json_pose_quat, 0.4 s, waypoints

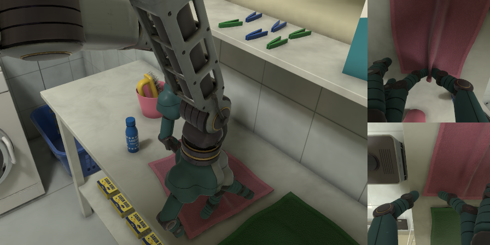R 675 -127 48, -1 5 -100, 100 0 -1, 58, tips 0 -45 232, 37 164 207, 0 41 234, -37 164 207. L 835 108 55, 5 -5 -100, -100 0 -5, 1, tips 0 20 232, 37 -124 232, 0 -10 235, -37 -124 232. Camera 321 -528 753, 50 63 -60, 79 -62 1
{"right": {"position": [0.675, -0.127, 0.048], "rotation": [0.023, -0.709, -0.705, -0.014], "gripper": 0.058, "thumb": [0.000, -0.045, 0.232], "index": [0.037, 0.164, 0.207], "middle": [0.000, 0.041, 0.234], "ring": [-0.037, 0.164, 0.207]}, "left": {"position": [0.835, 0.108, 0.055], "rotation": [0.001, -0.704, 0.709, -0.037], "gripper": 0.001, "thumb": [0.000, 0.020, 0.232], "index": [0.037, -0.124, 0.232], "middle": [0.000, -0.010, 0.235], "ring": [-0.037, -0.124, 0.232]}}

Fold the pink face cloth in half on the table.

{"right": {"position": [0.761, -0.131, 0.058], "rotation": [0.026, -0.707, -0.707, -0.011], "gripper": 0.059, "index": [0.037, 0.165, 0.206], "middle": [0.000, 0.043, 0.234]}, "left": {"position": [0.835, 0.107, 0.054], "gripper": 0.000, "thumb": [0.000, -0.006, 0.221], "middle": [0.000, 0.029, 0.213]}}
